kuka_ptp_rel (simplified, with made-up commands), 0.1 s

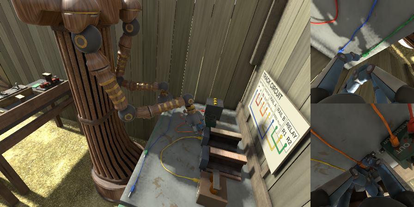R joints -11 15 -25 86 -8 -80 37, 687 43 63, 42 -1 -91, 91 -2 42, 0, tips 0 35 115, 14 -1 179, 0 -7 139, -14 -2 179. L joints 12 -23 -17 122 -32 -98 84, 376 298 59, 4 43 -90, -7 -90 -43, 0, tips 0 -35 115, 22 0 179, 0 7 140, -23 0 179. Torso joints 554. Base. Camera 594 -861 860, -22 80 -55, 96 29 4

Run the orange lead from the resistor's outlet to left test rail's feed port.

; hold
